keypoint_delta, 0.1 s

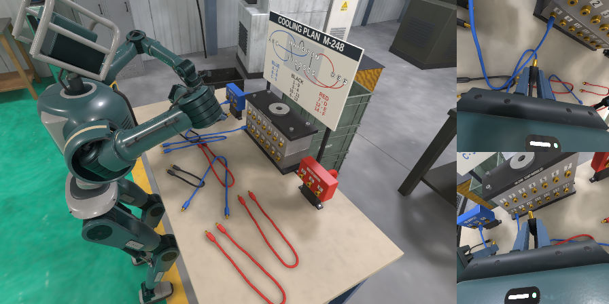R -21 568 856, 71 62 34, 31 15 -94, 16. L -85 633 1005, 42 91 -4, 50 -27 -82, 16. Base. Camera 808, 0 67 75, 100 -1 0

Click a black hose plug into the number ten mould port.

R532535499487524478480515509 L502512491513494531531484506 B500500500
